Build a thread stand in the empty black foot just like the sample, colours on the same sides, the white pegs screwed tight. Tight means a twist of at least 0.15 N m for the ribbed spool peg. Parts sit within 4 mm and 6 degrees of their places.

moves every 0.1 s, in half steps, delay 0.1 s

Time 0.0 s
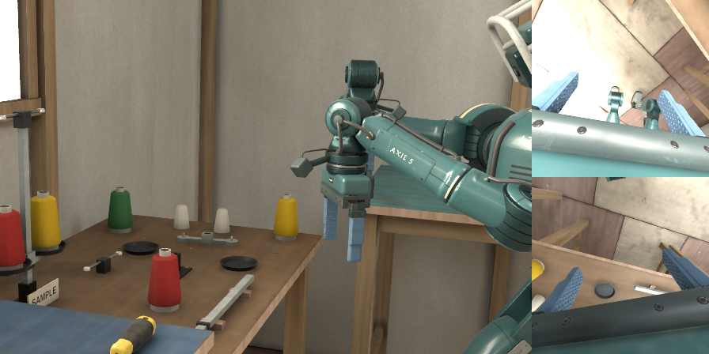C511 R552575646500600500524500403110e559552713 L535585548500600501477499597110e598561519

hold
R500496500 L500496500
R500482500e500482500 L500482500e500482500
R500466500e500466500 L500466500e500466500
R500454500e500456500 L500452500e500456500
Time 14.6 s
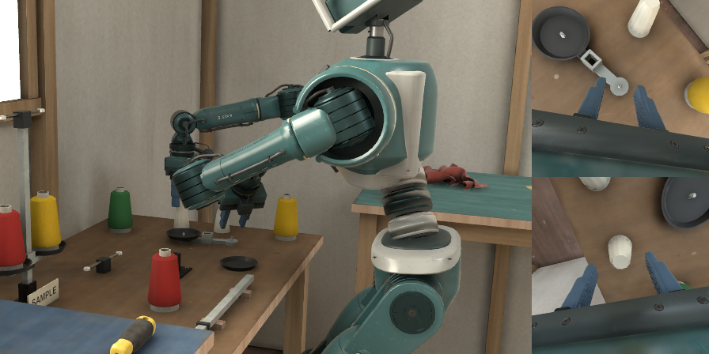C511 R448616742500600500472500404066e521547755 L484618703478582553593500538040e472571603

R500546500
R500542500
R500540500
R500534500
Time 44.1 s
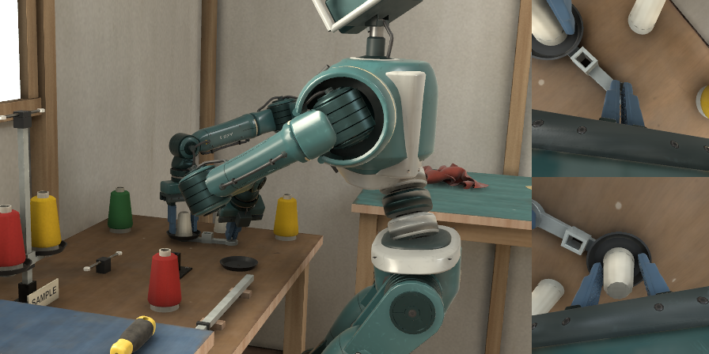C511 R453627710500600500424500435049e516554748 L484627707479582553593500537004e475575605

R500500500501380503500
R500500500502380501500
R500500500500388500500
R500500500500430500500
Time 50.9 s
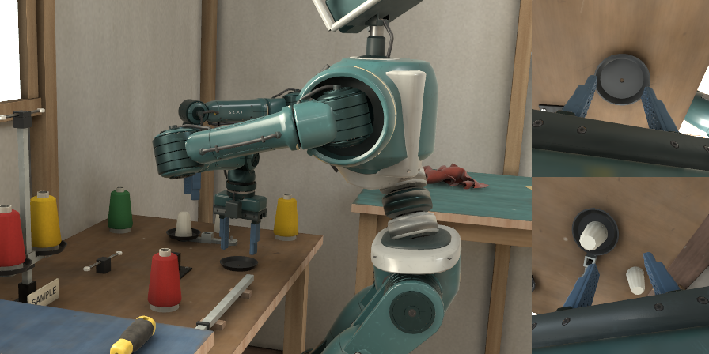C511 R457607725500600500456500590066e524550757 L490623662500600501590501456067e463555592

R517516557501406503500 L500500500498500499538
R516518559499404502500
R516518559500406500500 L500500500500500500500
R516518559502406501500
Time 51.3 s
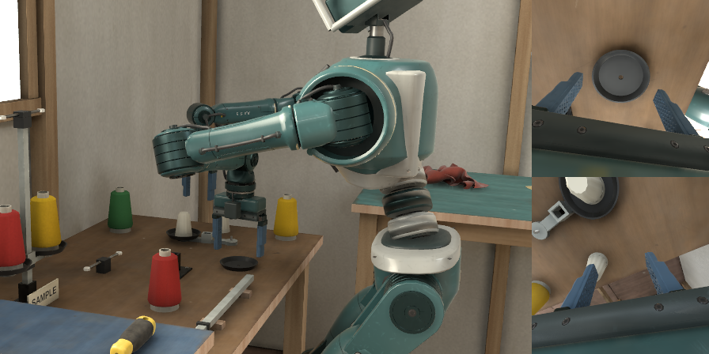C511 R461611737500600500408500540066e531550761 L490623662500600500590500456103e463555592

R516516559501406503500
R517516557499404502500
R516516554500408500500
R513516551502416501500
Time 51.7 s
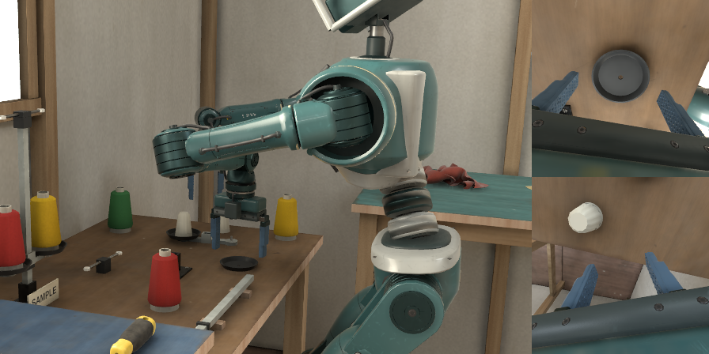C511 R464615750500600500404500471066e537549764 L490623662500600500590500455109e463555592

R511512541502432501500
R509508531500450500500
R504504515500474500500
R502502505
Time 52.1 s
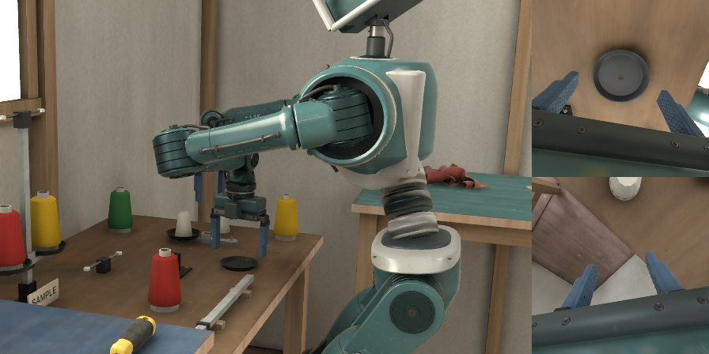C511 R467617758500600500426500432066e540549765 L490623662500600500590500455109e463555592

hold
R500500500500500500500
hold
L500504500500500500496
L502516501
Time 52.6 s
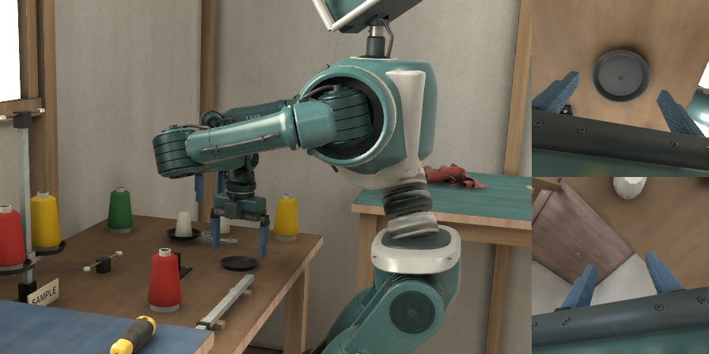C511 R467617758500600500427500431066e540549765 L490623662500600500590500455109e463555592

L503530504
L501536503
L500534500
L500520500
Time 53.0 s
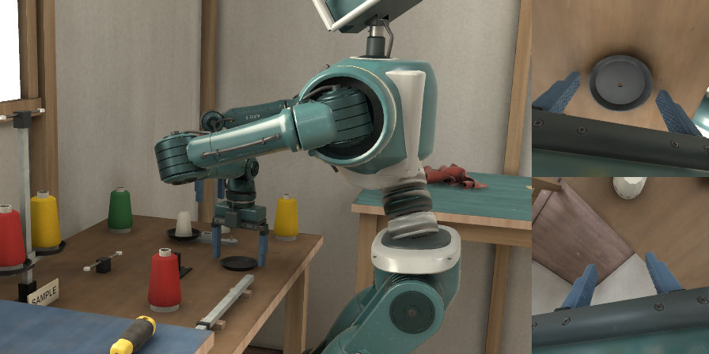C511 R467617758500600500427500431066e540549765 L491629662500600500590500455105e464558593

hold
hold
L500500500500500500460
L500500500500500500460
L500500500500500500460
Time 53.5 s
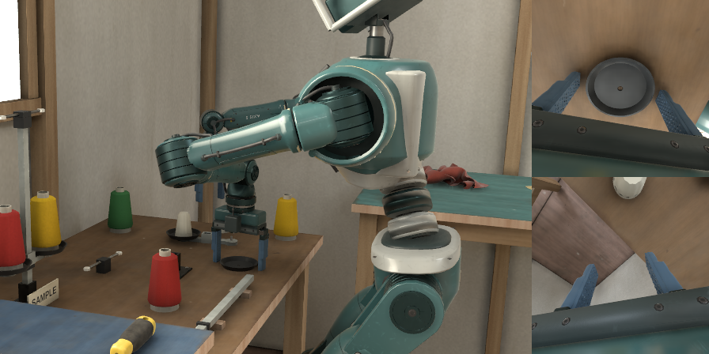C511 R467617758500600500427500431066e540549765 L491631662500600500589500455101e465559593

L500500500500500500460
L500500500500500500460
L500500500500500500490
L500500500500500500490
L500500500500500500490
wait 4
L499476511
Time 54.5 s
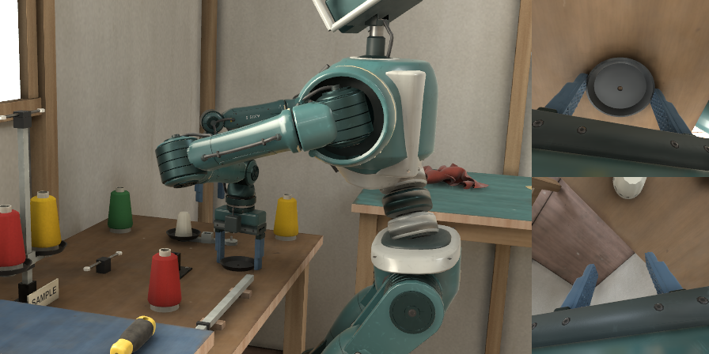C511 R467617758500600500427500431066e540549765 L491631662500600500589500455086e465559593

L497454525500504500500
L491456560500520500500
L484472592500534500500e513476584
L484478617500542500500
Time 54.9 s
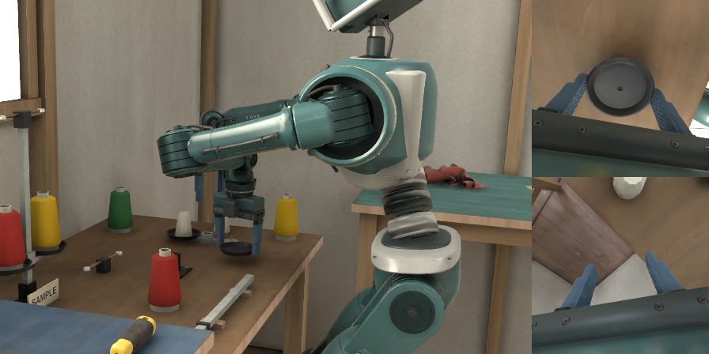C511 R467617758500600500427500431066e540549765 L489623671500600500585500447086e464556599

L483478623500544500500
L483478623502542501500
L483482614502538501500
L488504581502526501500
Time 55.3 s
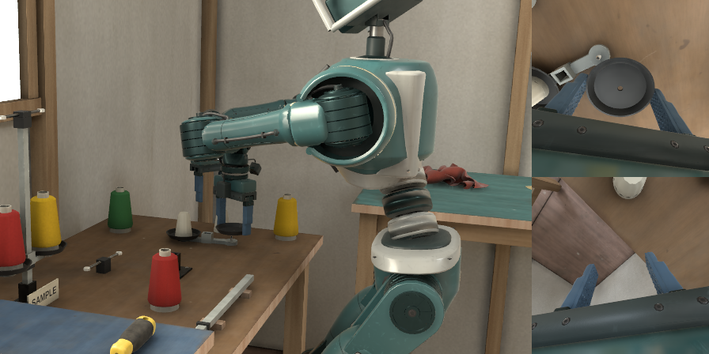C511 R467617758500600500427500431066e540549765 L486619697500600499564499423086e472552621

L492526545502514501500
L495524515502506501500
L498510504502502501500
hold
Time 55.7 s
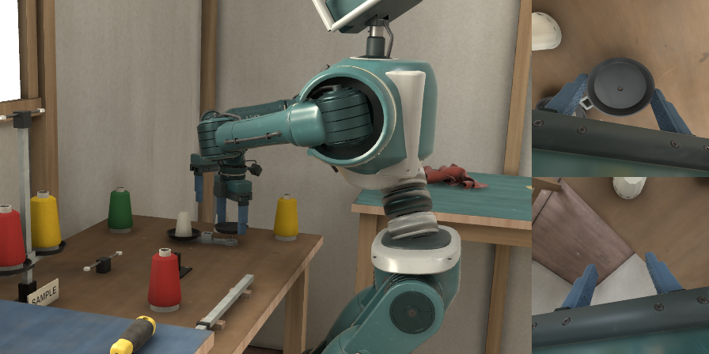C511 R466617758500600500427500431066e540549765 L484622706500600500556500417086e480553632

hold
L500502500
L500506500
L501508498
L501510498498500499500
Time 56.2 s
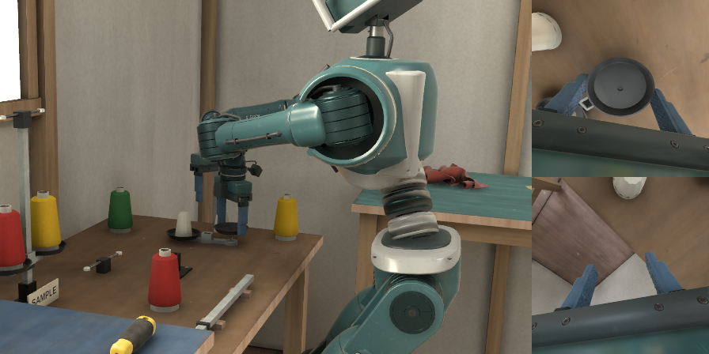C511 R467617758500600500427500431066e540549765 L484623706500600500556500417086e480554632

L501512498
L503512499
L501512498
L500510500
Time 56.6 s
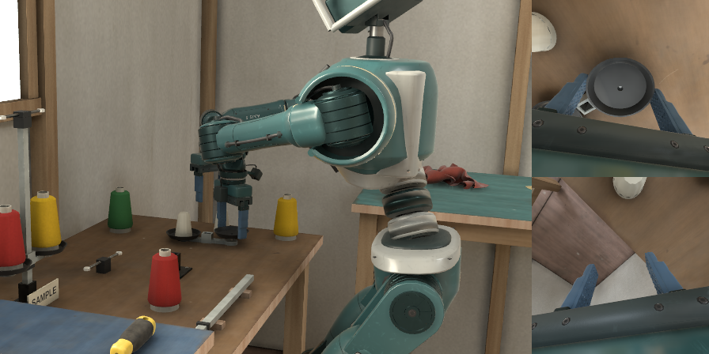C511 R467617758500600500427500431066e540549765 L485625705500600499556499417086e480555632

L500510500
L500512500
L500510500
L500506500
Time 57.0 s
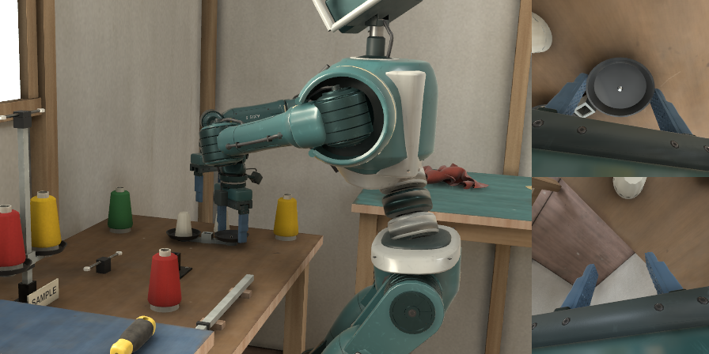C511 R467617758500600500427500431066e540549765 L485628705500600499556499417086e481556632

hold
hold
hold
L500500500500500500511
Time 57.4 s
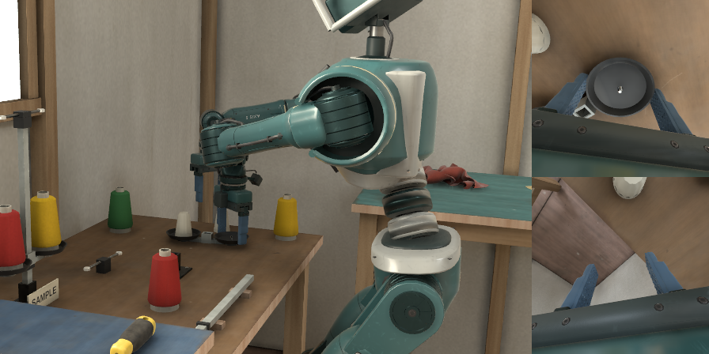C511 R467617758500600500427500431066e540549765 L485628705500600499556499417086e481557632

hold
hold
hold
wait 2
L498474499e491480500
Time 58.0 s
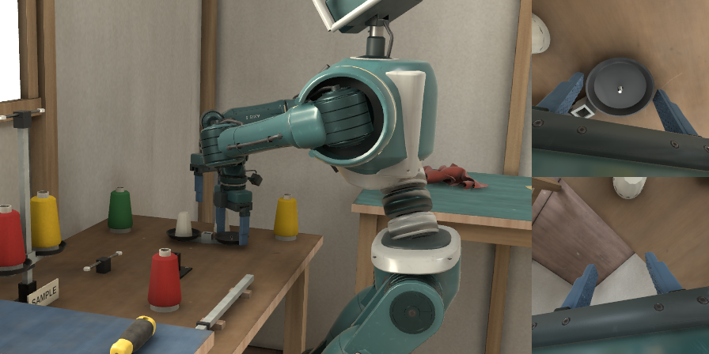C511 R467617758500600500427500431066e540549765 L485628705500600499556499417097e481557632

L497450501500494500469
L493450501505468498500
L493460501512438494500
L488466501515418492500
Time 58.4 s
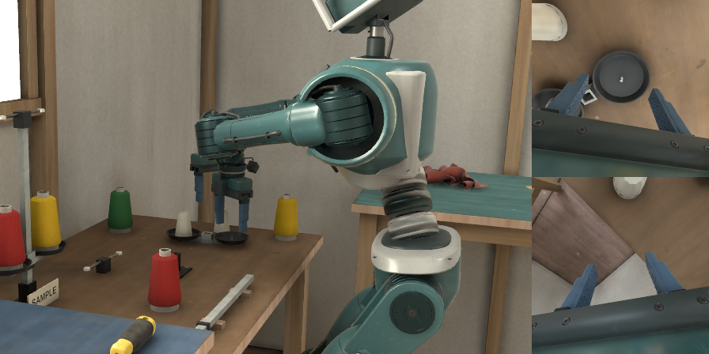C511 R467617758500600500427500431066e540549765 L484620705501600502569501427079e478553631

L486468502515410492500e474494465
L486468502514406489500e476492466
L486466502514406485500
L481470502514408480500
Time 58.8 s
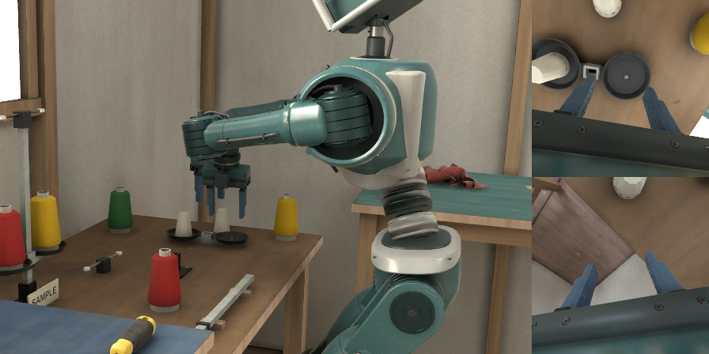C511 R467617758500600500427500431066e540549765 L481612706503599515599499486066e473551623

L478474500515406478500
L476482499513408473500
L476490499511410468500
L471496499510412465500e491520467
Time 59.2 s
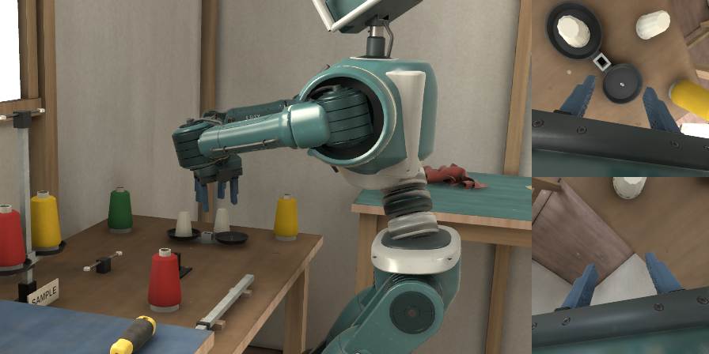C511 R467617758500600500427500431066e540549765 L476607706506596529584480550066e470554615

Re497492501 L467498500512410466500
L467498500512412466500
R502498496 L468500498510412465500
R511490472 L468500498509414458500
